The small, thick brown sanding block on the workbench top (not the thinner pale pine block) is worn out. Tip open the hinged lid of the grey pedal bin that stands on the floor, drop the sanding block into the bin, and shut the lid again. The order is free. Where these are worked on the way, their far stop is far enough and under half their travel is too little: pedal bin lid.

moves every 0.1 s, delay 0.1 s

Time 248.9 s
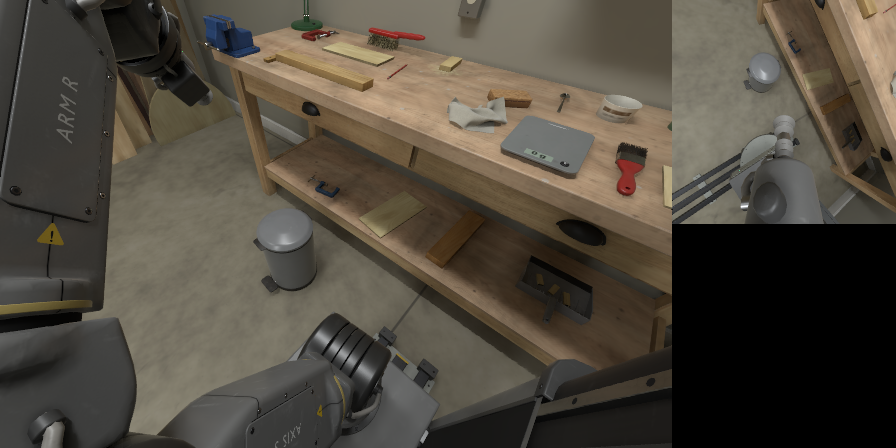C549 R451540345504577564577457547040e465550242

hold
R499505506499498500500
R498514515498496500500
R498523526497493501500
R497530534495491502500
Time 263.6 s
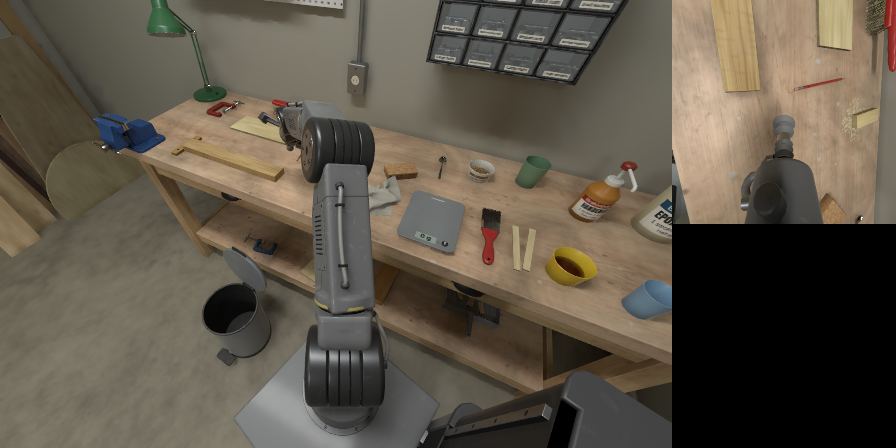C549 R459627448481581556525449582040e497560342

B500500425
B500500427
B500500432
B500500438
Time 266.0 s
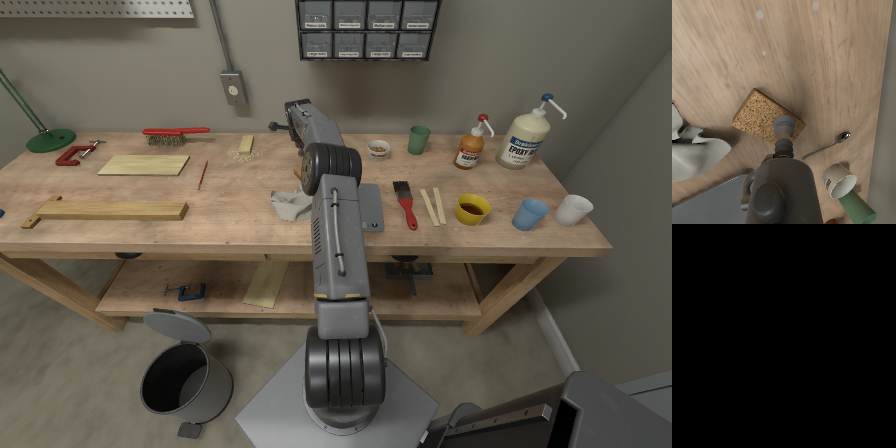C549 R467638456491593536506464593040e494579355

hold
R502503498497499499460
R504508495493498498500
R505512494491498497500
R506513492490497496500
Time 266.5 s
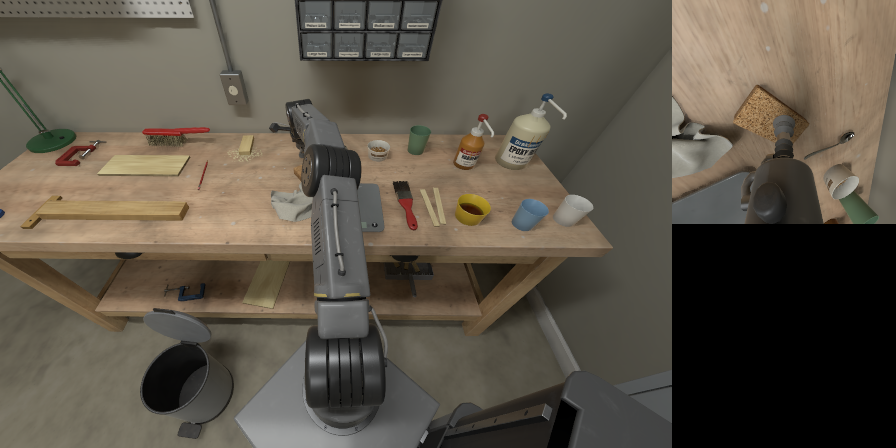C549 R468640455492595530503470595040e494583356

R507514492489497496500
R507515492489497496500
R505517494492498497500
R503517495494499498500
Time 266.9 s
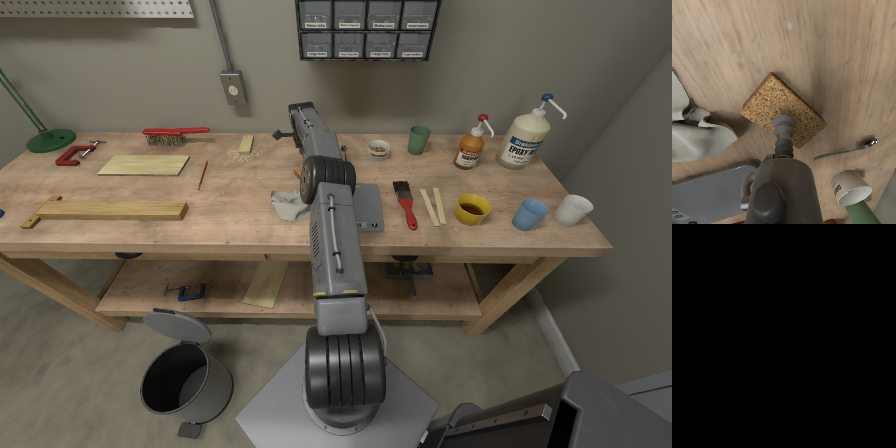C549 R471647451497599514498485599000e492592359

R502514497
R501511499
hold
R500507500
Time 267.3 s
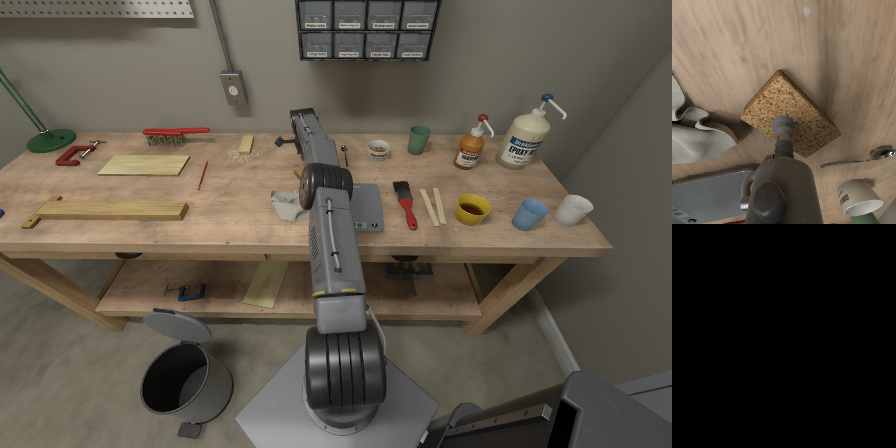C549 R471651451498599511497489599000e491595360

hold
hold
R500496500
R500485500500501501500
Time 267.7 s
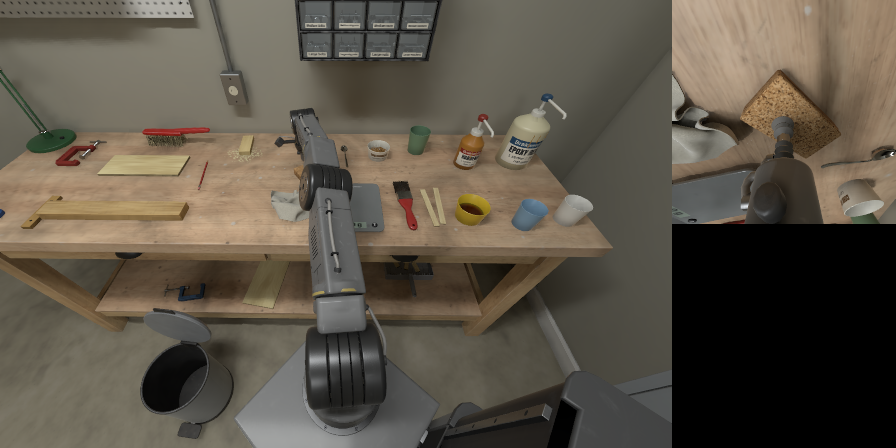C549 R471651450498599510497490599000e491595360

R501474500501505505500
R501472497501508509500
R499472495501510511500
R494473492501510511500
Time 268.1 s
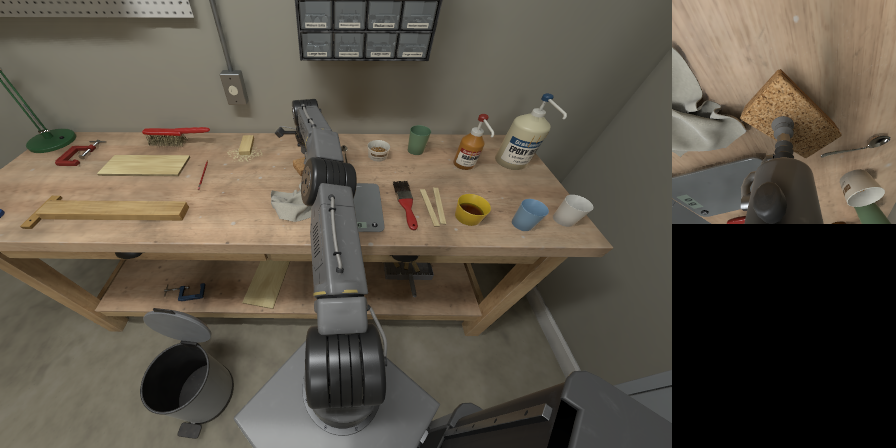C549 R472641449490599512507489599000e495586357

R479478484503505508500e511463484
R464482476506500505500e504457479
R456486472507497502500e496461477
R455489472507496501500e491468479
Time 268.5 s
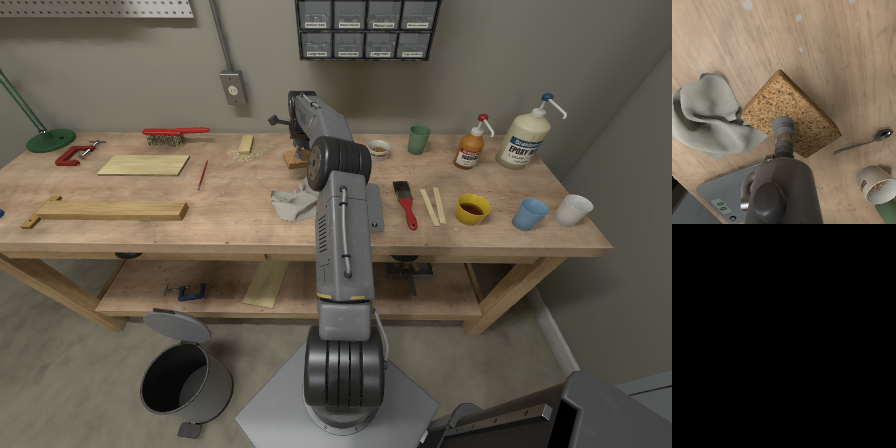C549 R460631441480596519513484598000e497569349

R454490473507495501500e488473480
R454489472507495500500e486477480
R455490470506495500500
R457491468506495501500
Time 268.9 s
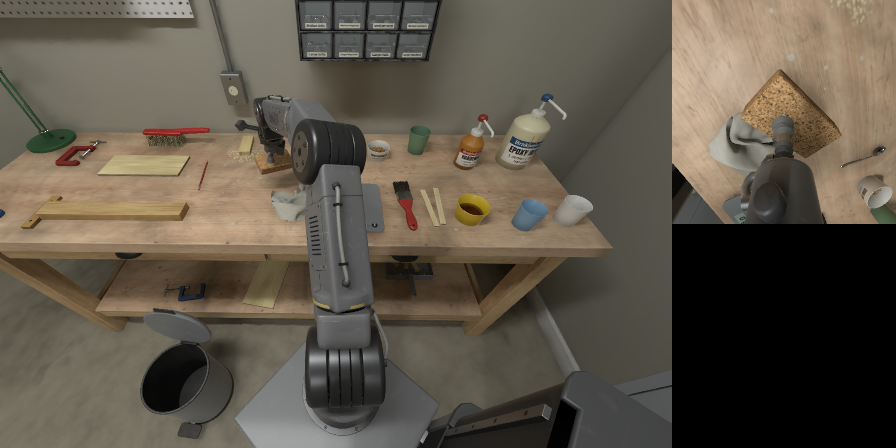C549 R437626427478593528505472596000e491559340

R459493466505495502500
R460494463503495502500
R462496461502495502500
R465497459501496503500e493488482
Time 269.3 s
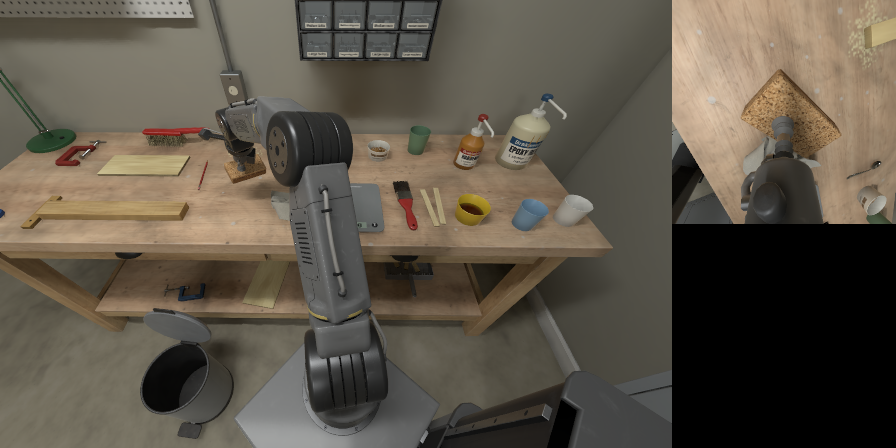C549 R419624411473591532499467594000e485551331

R467498457501496503500e495489483
R468499456500495503500
R467499456500495503500
R467500456500495503500
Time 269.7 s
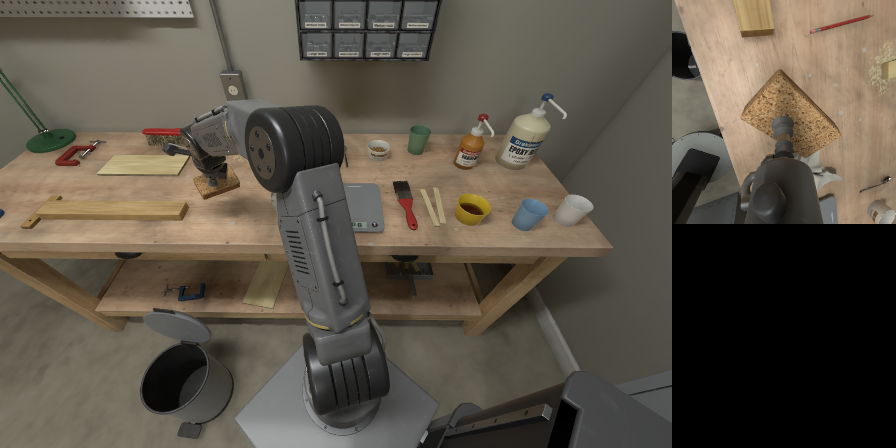C549 R404623391467589530494466594000e482546323

R468503456500495502500
R468506456499495502500
R468510457499495503500
R470514458499495503500e487501494
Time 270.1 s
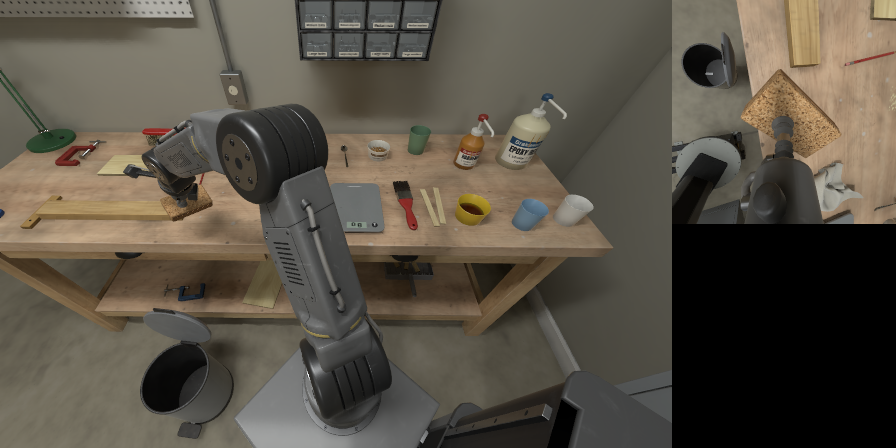C549 R392625374462588527489466594000e476545317

R471519459499495502500e484503496
R471523460499496502500e480505496
R471525460499496502500e477507495
R473527461499496502500e474508491
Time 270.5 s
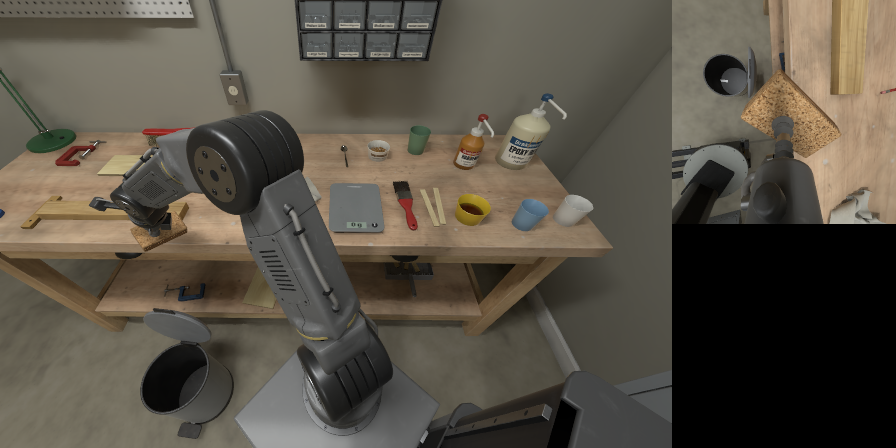C549 R378634356457587523484468593000e468547315

R473528462499496502500e470509484
R473529462499496502500e467510479
R475532465500496503500e466512477
R477536468501497503500e465516476
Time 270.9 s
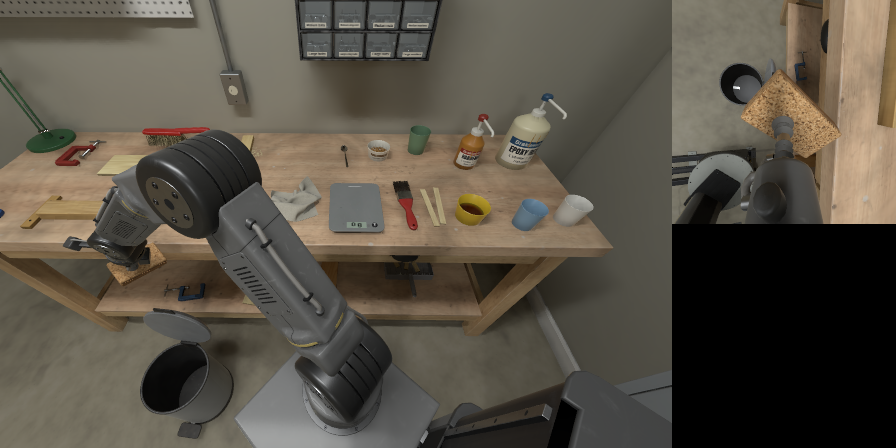C549 R366647339453587518478469592000e453552307

R479541471501498503500e465520476
R482544475501498504500e466524478
R484546479502498505500
R486548482503499506500
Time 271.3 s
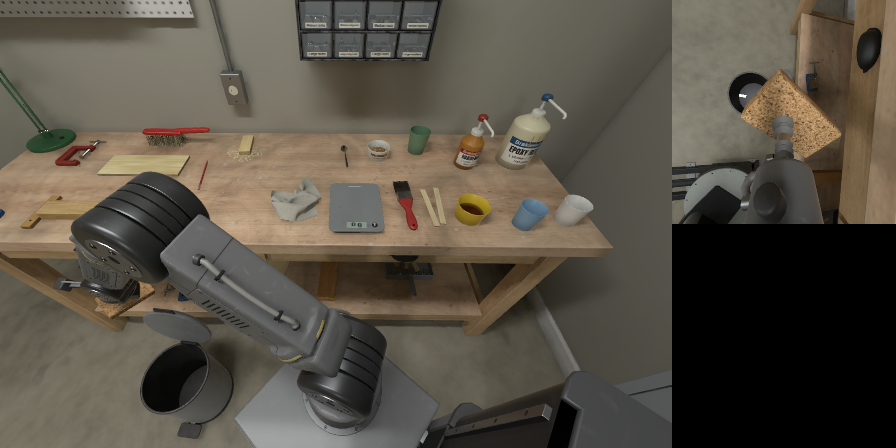C549 R357666327448584518477466591000e438563298

R487550483503500506500
R488551483503500505500
R488551484502499505500
R488551484502499505500
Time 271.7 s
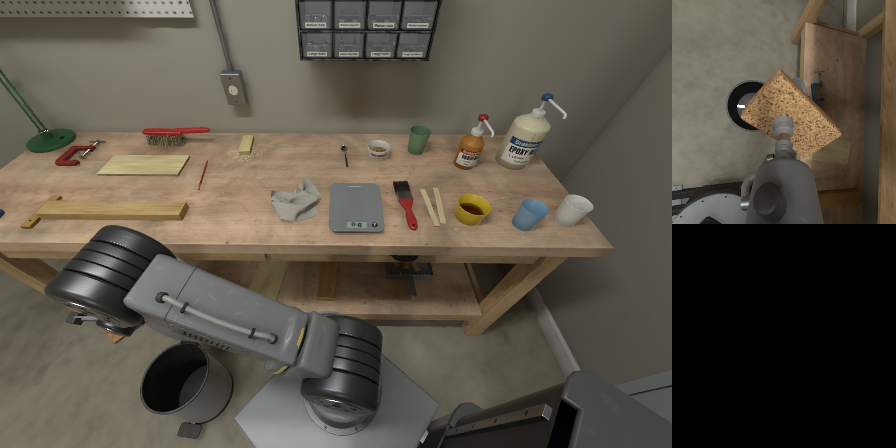C549 R351688319442579521479461589000e425580292

R488549485502499505500
R489545485502499505500
R491535488502500504500e489536484
R494524492501500503500e493527487
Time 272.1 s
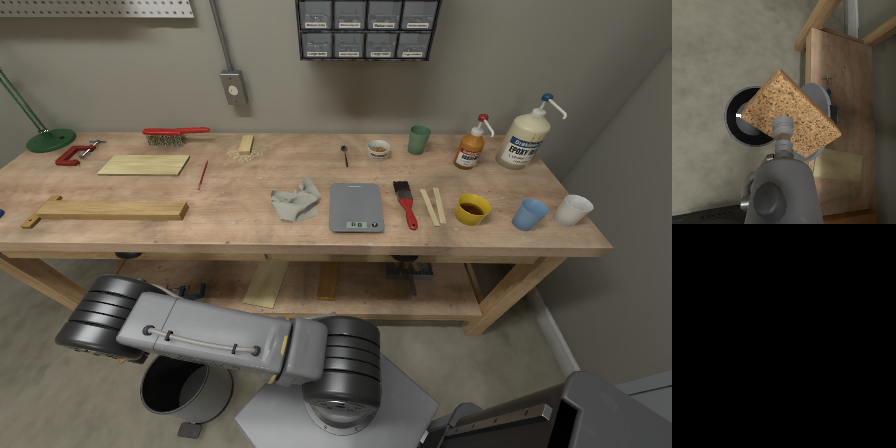C549 R346709313436574522480457588000e418598286

R497512496e497514494
Re499504499
hold
R501500500
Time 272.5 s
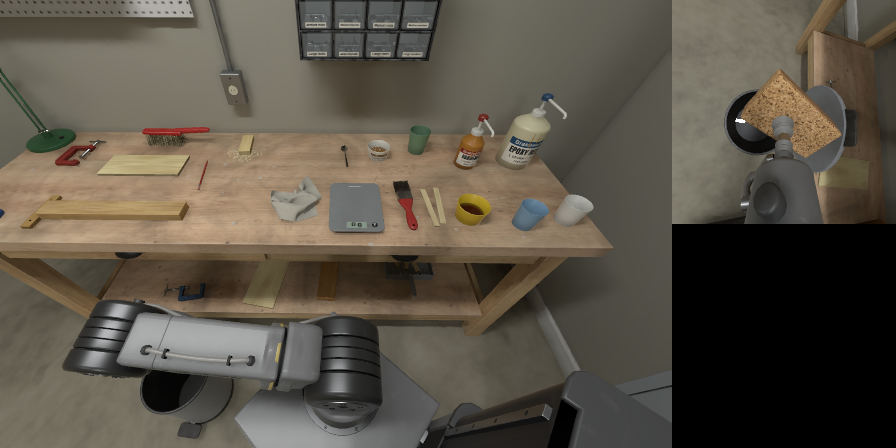C549 R345714311435572522481456588000e418602285

R501501500
R500502500
R500506500e500506499
R500511500e500511499
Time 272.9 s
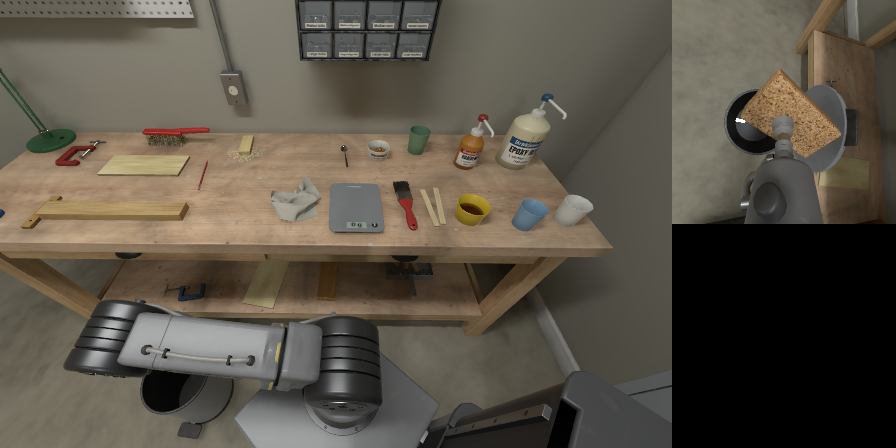C549 R345714311435573522481456588000e418601285

R500515500e500515500
R500519500e500519500
R500523500e500522500
R500523500e500522500
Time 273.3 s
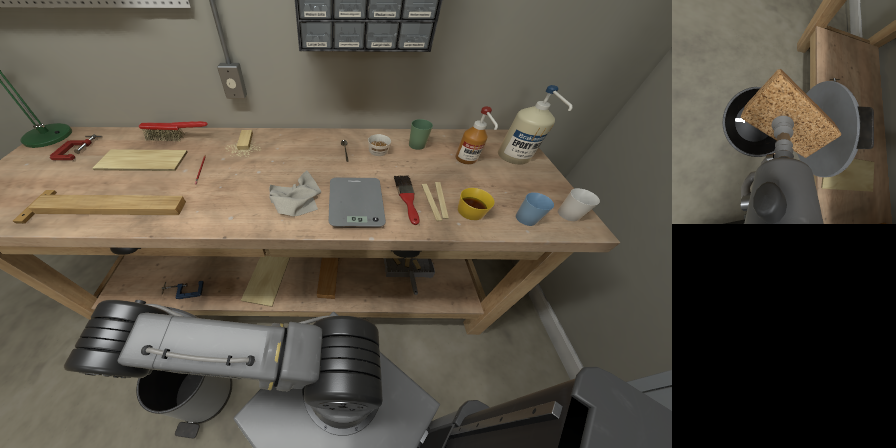C549 R345715311435573522481456588000e418603285

R500521500e500521500
R500521500e500521499
R500520500e500520499
R500520500e500520500
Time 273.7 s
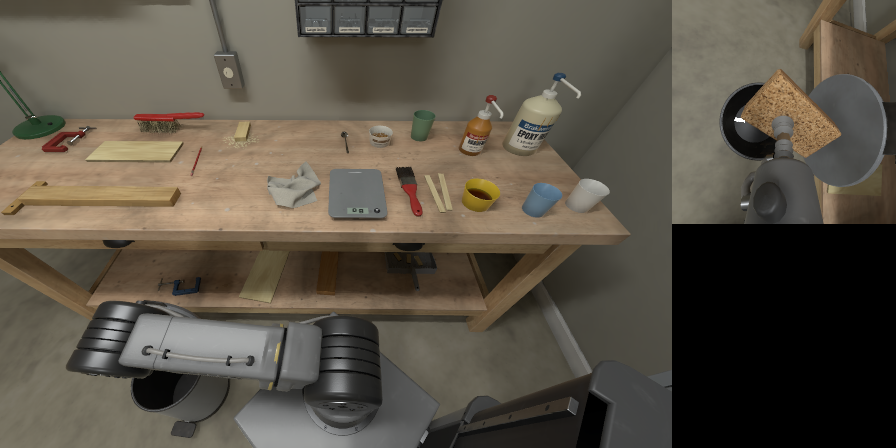C549 R345716311435573522481456588000e417604285

R500518500e500519500
R500519500e500519499
R500519500e500519499
R500519500e500519500
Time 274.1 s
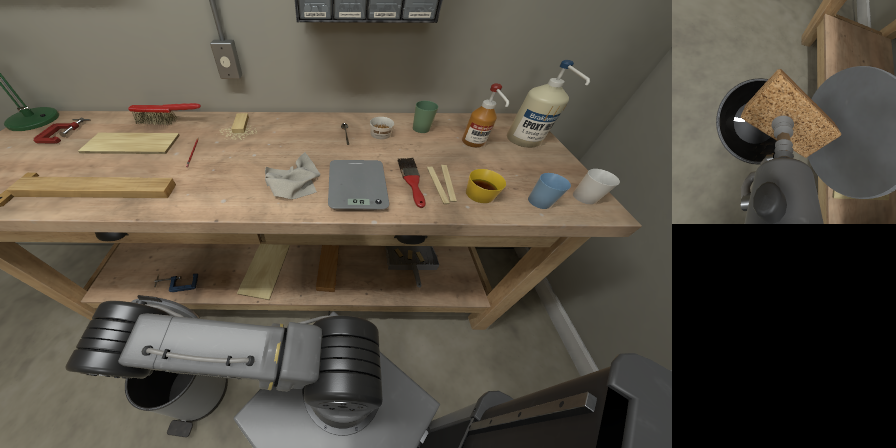C549 R345716311435573522481456588000e417604285

R500518500e500518500
R500518500e500518500
R500518500e500518499
R500518500e500518499
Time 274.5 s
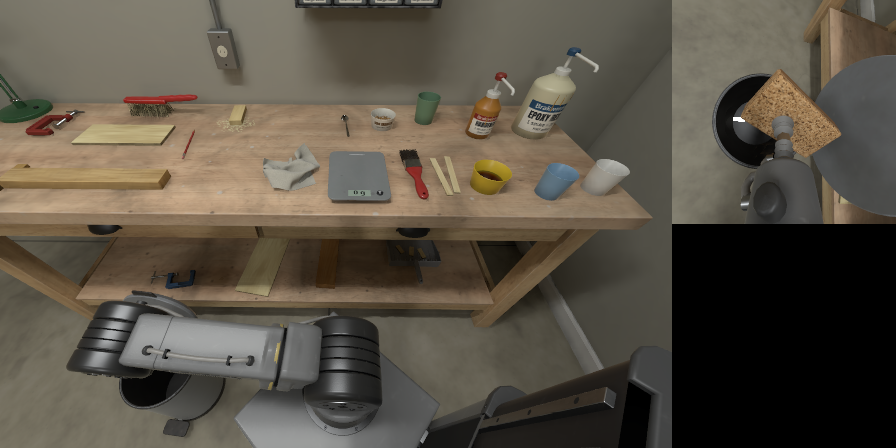C549 R345716311435572522481456588000e417603285

R500518500e500518500
R500518500e500518500
R500517500e500517499
R500515500e500515499
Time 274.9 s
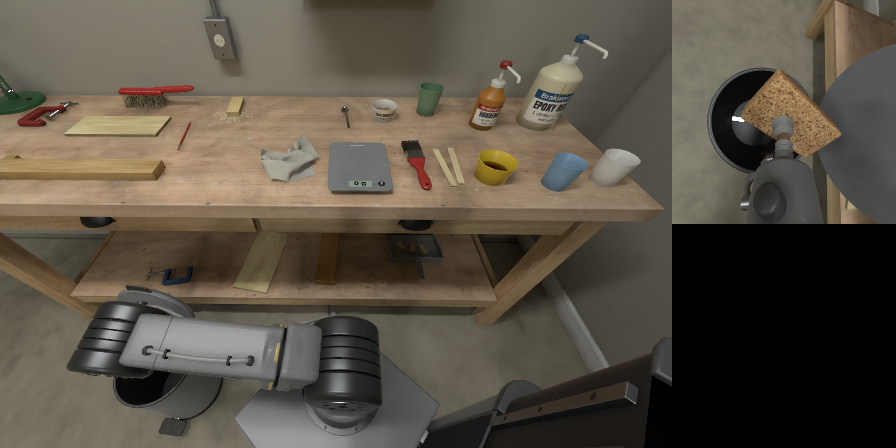C549 R345716311435572522481456588000e417604285

R500515500e500515500
R500516500e500516500
R500516500e500516500
R500515500e500515499
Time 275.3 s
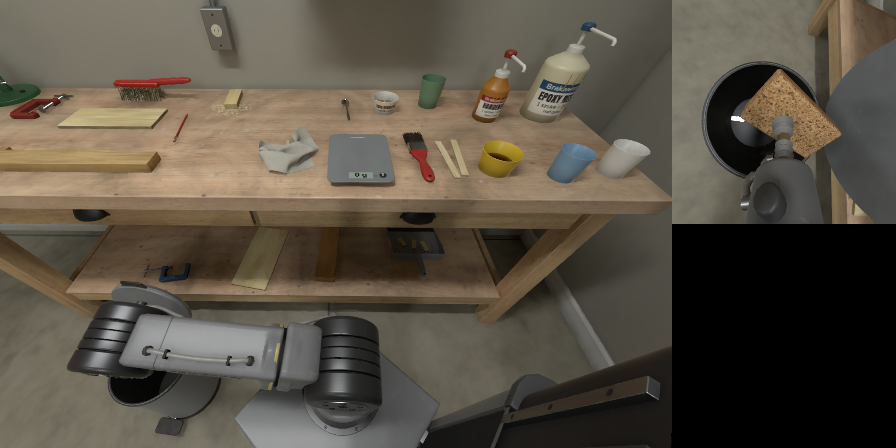C549 R345716311435572522481456588000e417604285

R500514500e500515499
R500517500e500517500
R500517500e500517500
R500516500e500516499
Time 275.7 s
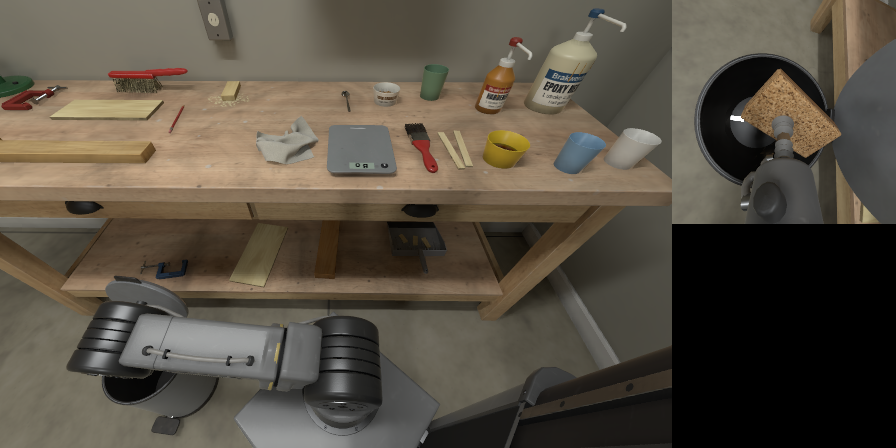C549 R345716311435573522481456588000e417604285

R500516500e500516499
R500515500e500515500
R500511500e501512500
R500507500e501508499
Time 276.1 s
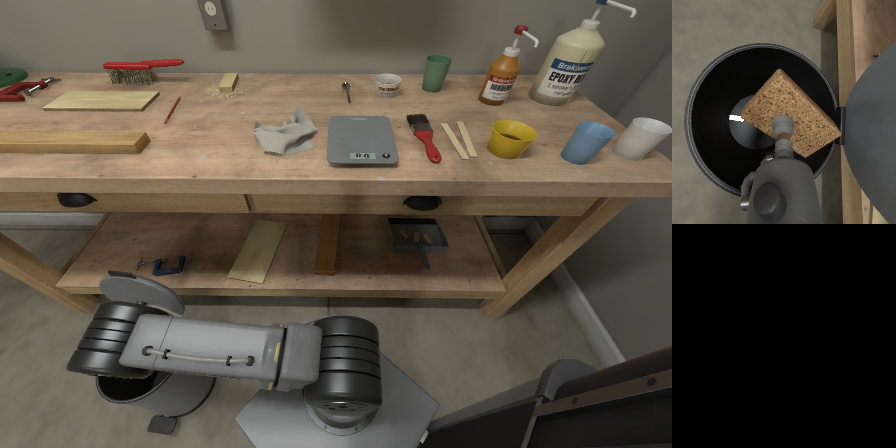C549 R345714311435572522481456588000e418602285

Re501503499
hold
hold
R500501500
hold
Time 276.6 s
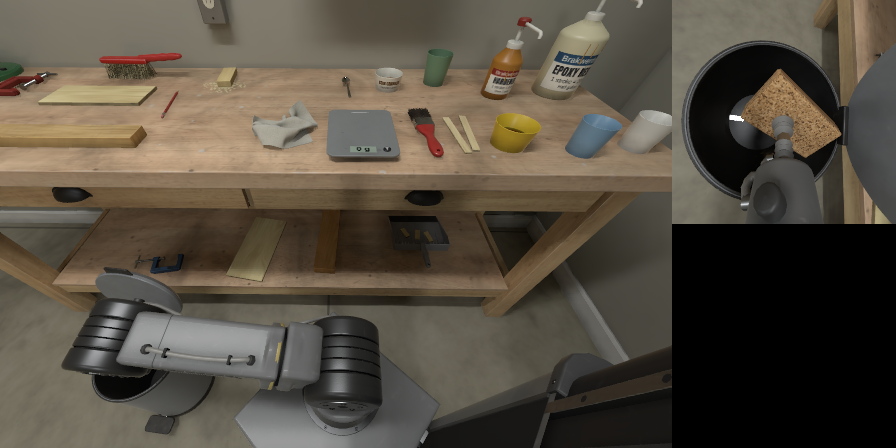C549 R345713311435573522481456588000e418601285

R500501500501500500530
hold
R500500500
hold
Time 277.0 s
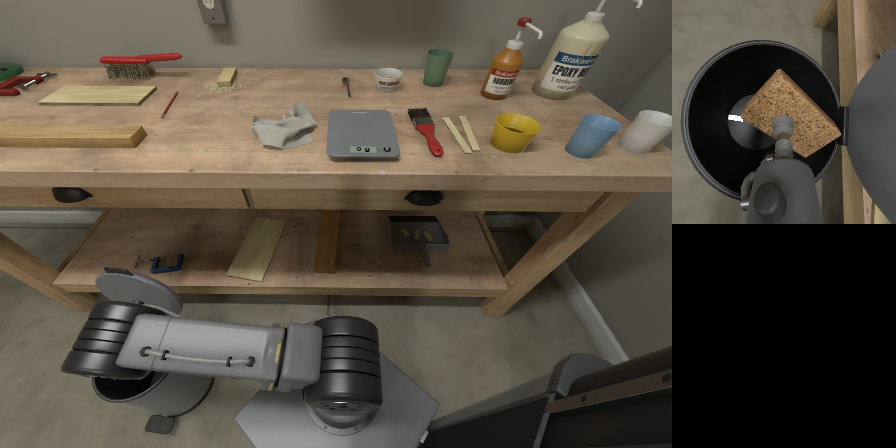C549 R345713311435572523481455587040e418602284

hold
hold
hold
hold
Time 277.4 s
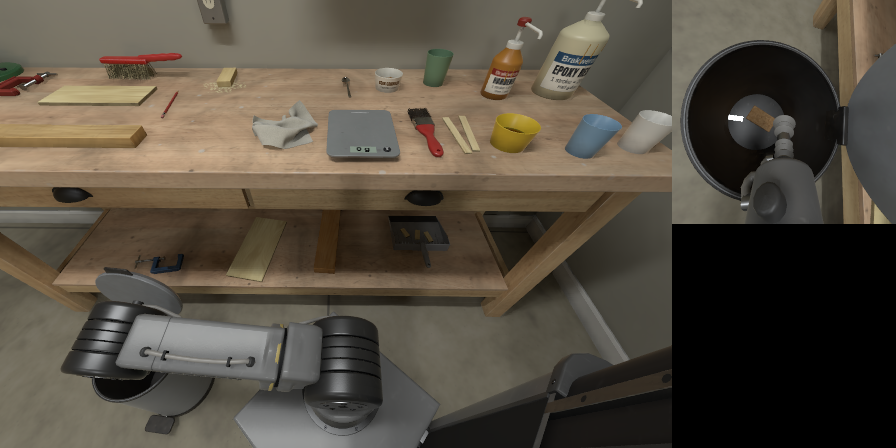C549 R345713311435572523481455587040e418602284

R501500501500501501500
R503498505502503502500
R506496510505505504500
R508493514508508507500
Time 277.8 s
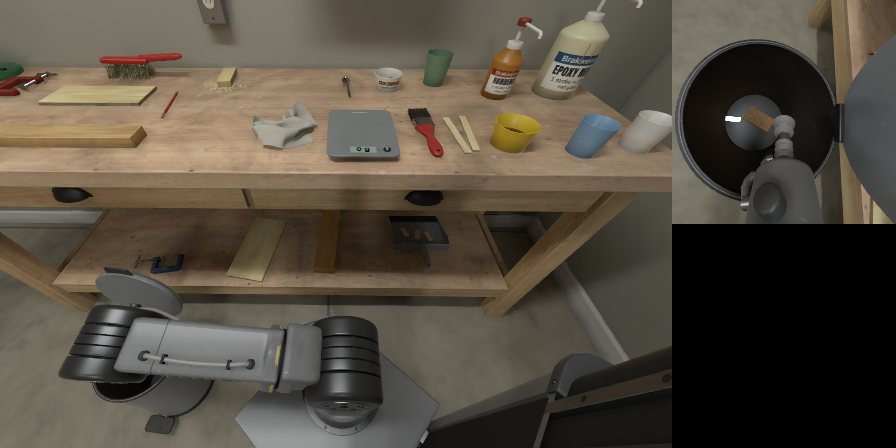C549 R346712313433569528486451586040e418602281

R510492518510510508500
R511490518511512508500
R511489518511513508500
R511489516511513507500
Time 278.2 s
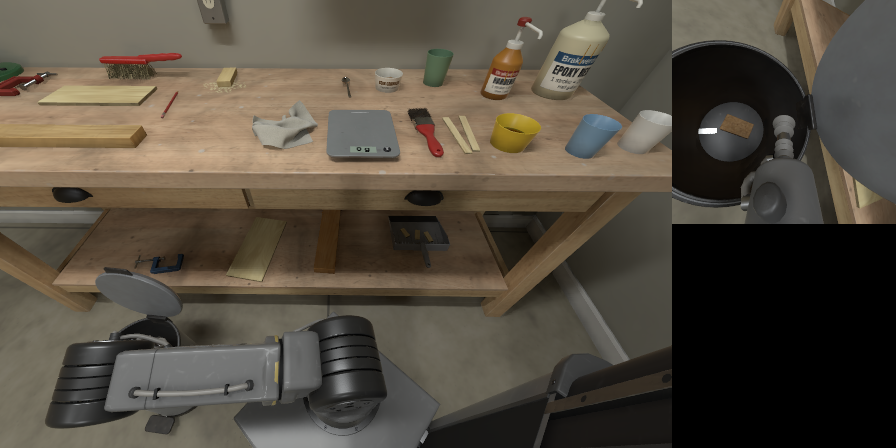C549 R351708321433555549507438578040e418605270

R511489514511514506500
R510488512511515505500
R510488511510515504500
R510487510510515504500
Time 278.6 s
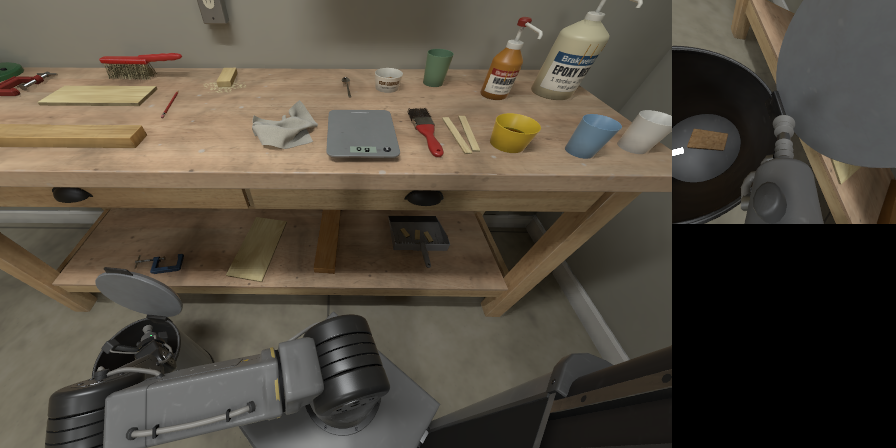C549 R356703327442541570527428564040e419609260

R510487509510515503500
R510488508510515502500
R510488508509516502500e500505499
R509488507508516502500
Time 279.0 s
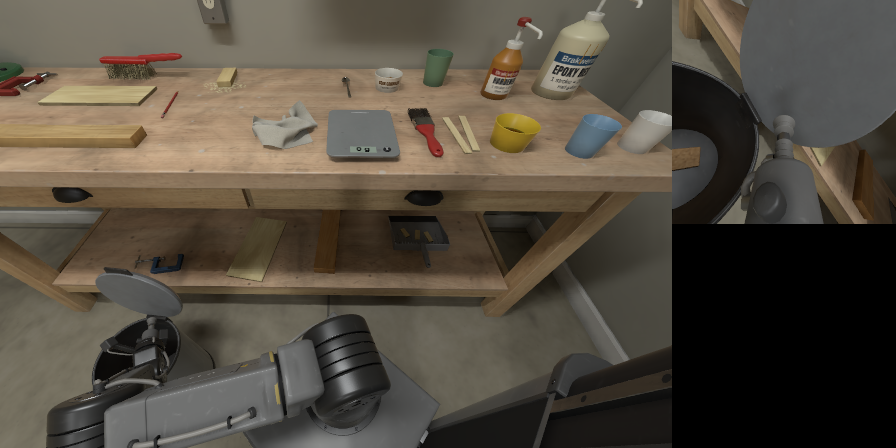C549 R360697331459527587543422545040e419611258

R508488506508514502500
R507492505506511501500
R504495502504507501500
R502497501502504501500
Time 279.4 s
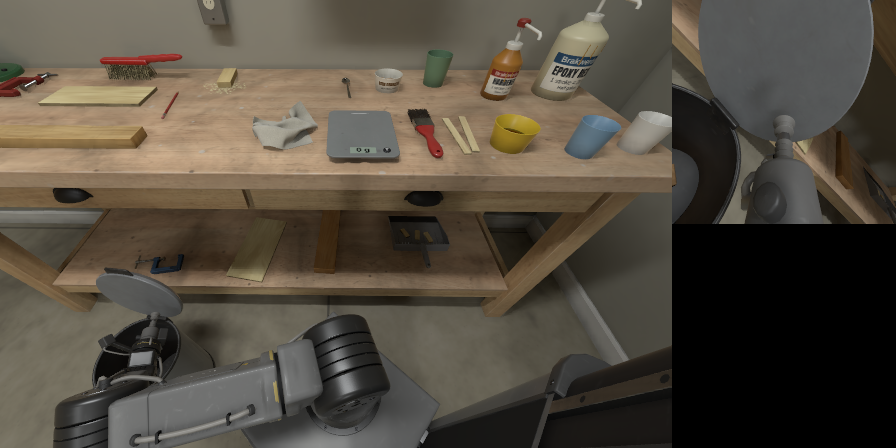C549 R363694333474518595551419530040e419613260

hold
hold
hold
R501497503502503500460
R502495506504507500500
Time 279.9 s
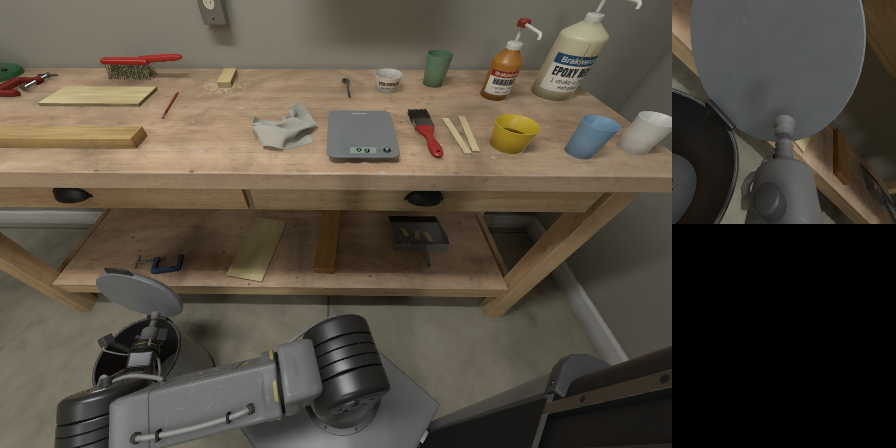C549 R363693333475517595552419528040e419613261

R503494507504509501500
R504493508505509501500
R504493508505509501500
R503494508505510502500
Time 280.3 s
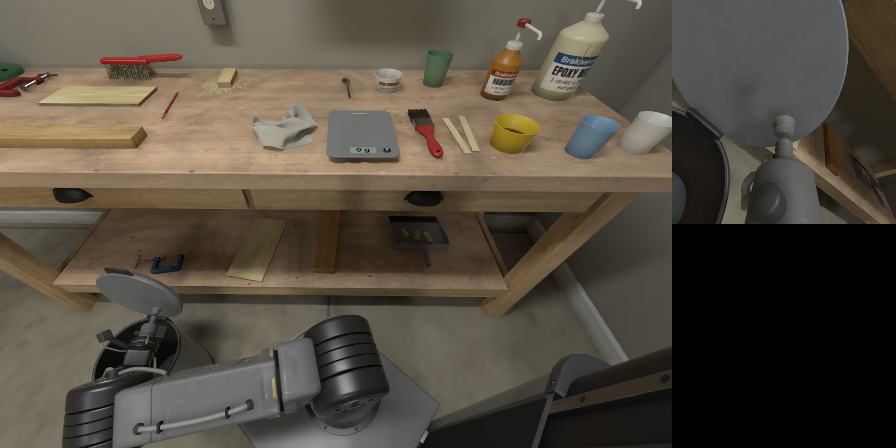C549 R365690337490510599556418513000e418616265

R503493508505510502500
R503493508504509501500
R503495509504508501500
R503496511503506501500
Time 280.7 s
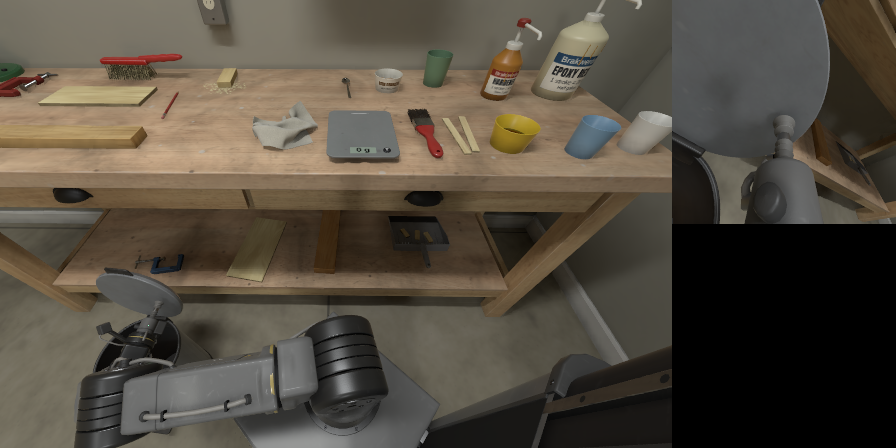C549 R366687340502504600559419501000e417620269

R502498511502503500500
R501500509
R500501505
hold
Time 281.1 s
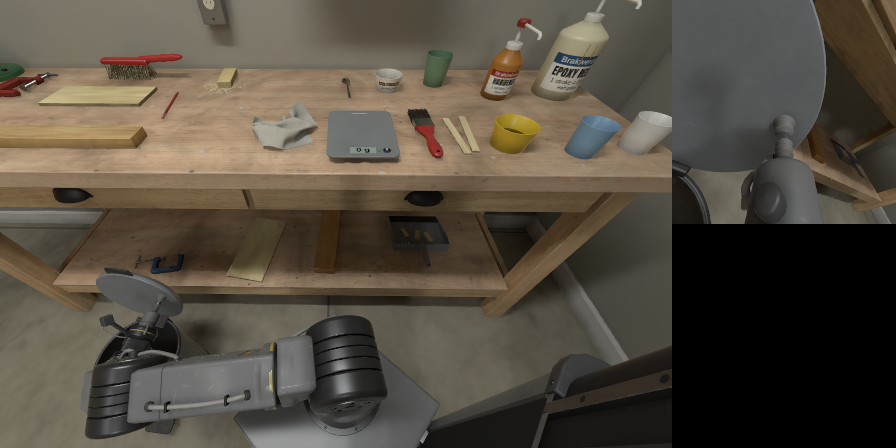C549 R367686344507501600559419497000e417621272

R501501502
hold
R501501501
R500501496503499500500
R500501490506499500500
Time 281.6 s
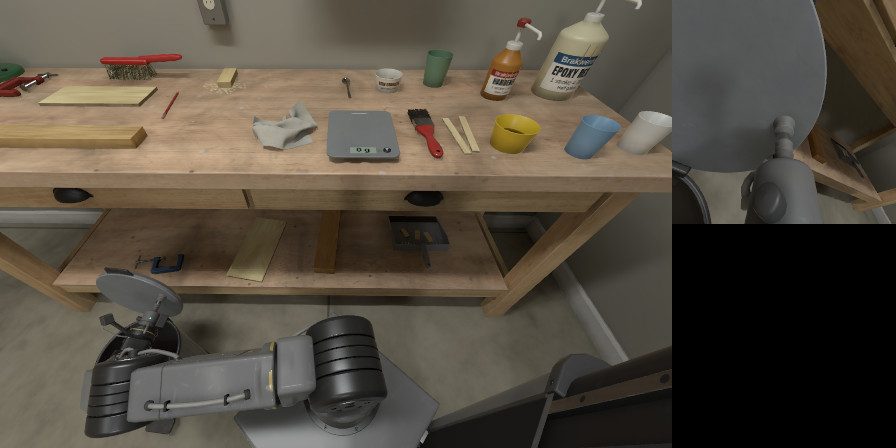C549 R367686343507500600559419496000e417621271

R499501484509499499500
R499502481510499499500
R498503480510499499500
R498504480510498500500
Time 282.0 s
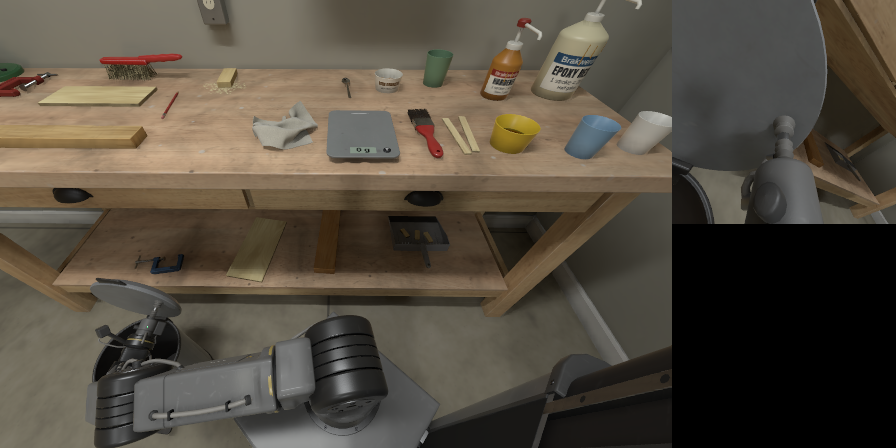C549 R366687337506488599558420486000e418629268

R498505481510498500500
R498506481510498499500
R498507481510498499500
R498508482510499500500
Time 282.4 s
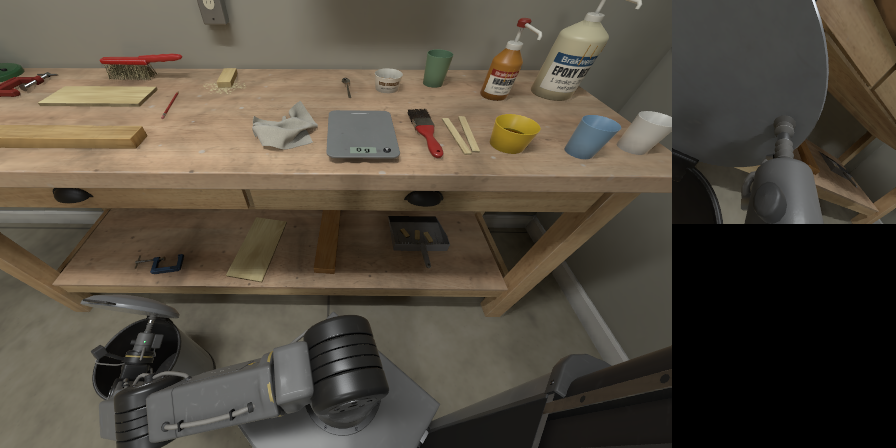C549 R365689329504472596557422475000e421640266

R499507485508499500500
R499506489506498499500
R500503493
R500501497
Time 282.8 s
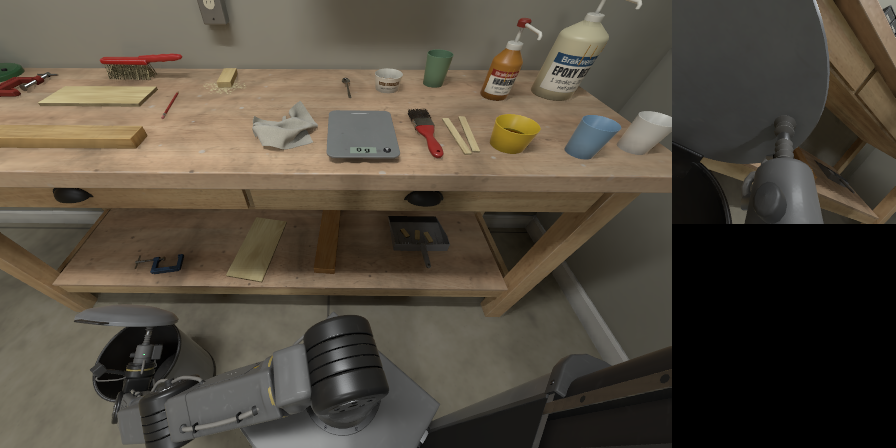C549 R365691323502461592557425467000e424649268

R500500499500500501500
hold
hold
R500500500499499500530
